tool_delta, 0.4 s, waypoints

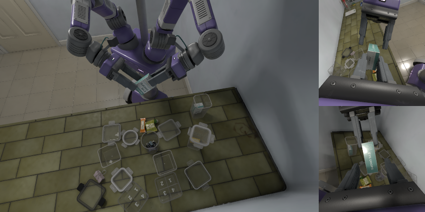R -98 446 340, 78 54 -32, -11 -39 -91, 63. L -29 432 339, -82 55 -15, 10 39 91, 27. Camera 802, -1 88 47, 100 2 0

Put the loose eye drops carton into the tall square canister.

R477474416487502517502 L428524440506465490497
